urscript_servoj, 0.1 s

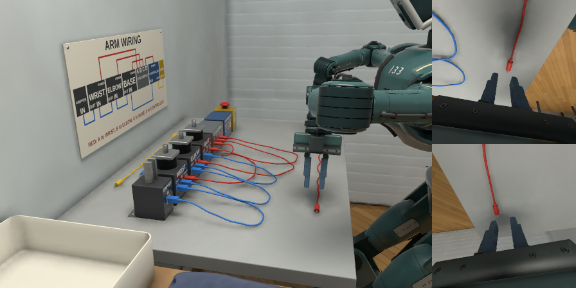R joints 108 81 -109 138 -102 102 -41, 306 -362 75, 4 -33 -94, 99 11 1, 24. L joints 105 50 -107 138 -90 100 -7, 302 234 69, 2 35 -94, -100 6 0, 24. Torso joints 295. Base. Camera 289 1117 483, 27 -90 -34, -96 -27 -3
servoj([1.8825, 1.4130, -1.8966, 2.4117, -1.7772, 1.7836, -0.7086]) # right
rq_move(198) # right
servoj([1.8270, 0.8755, -1.8667, 2.4035, -1.5728, 1.7380, -0.1261]) # left
rq_move(199) # left
set_torso([0.295])
set_base([0.000, 0.000, 0.0000])

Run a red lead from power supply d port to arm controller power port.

servoj([1.8373, 1.4559, -1.9245, 2.4186, -1.8209, 1.7760, -0.6317]) # right
servoj([1.8008, 0.8944, -1.8882, 2.4203, -1.6009, 1.7277, -0.0741]) # left
set_base([0.000, 0.000, 0.0001])
